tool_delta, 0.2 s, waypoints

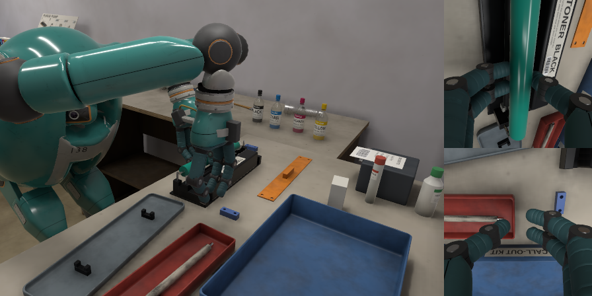R -5 287 490, 0 100 -1, 52 1 85, 17, tips 0 -17 146, 12 17 147, -12 17 147. L -24 325 693, 36 89 -27, 77 -45 -45, 16, tips 0 20 146, 12 -14 144, -12 -13 144. Camera 379, 2 39 92, 100 -5 0

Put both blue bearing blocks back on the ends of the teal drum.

R500500500500500500499t500500500i500500500m500500500 L504499503500500500485t500481492i500516493m500515494
